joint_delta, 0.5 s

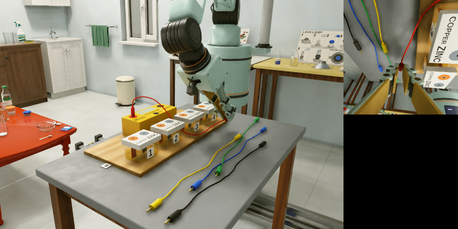R joints -19 62 79 21 74 17, 703 349 72, -61 16 -78, -20 -98 -4, 11. Torso joints 160. Camera 1572 746 388, -77 -55 -32, -59 81 0

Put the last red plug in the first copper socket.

R511383548461389489489
